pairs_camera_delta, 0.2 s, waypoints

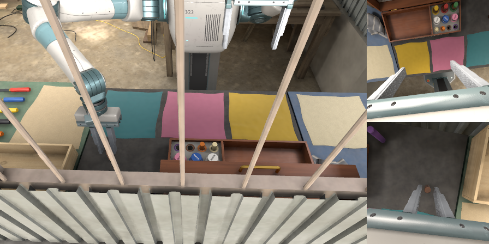R -261 94 869, 1 78 62, -100 -2 4, 34. L 188 -223 715, 1 64 77, -100 -2 3, 128. Base. Camera 784, -1 -64 -77

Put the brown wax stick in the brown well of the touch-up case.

R: position x=+0 y=+5 z=+6 rotation rx=-0.1 ry=-0.1 rz=+0.1 | L: position x=+0 y=+0 z=+0 rotation rx=-0.1 ry=+0.0 rz=+0.0 | base forward=+0 left=+0 turn_left=+0.0
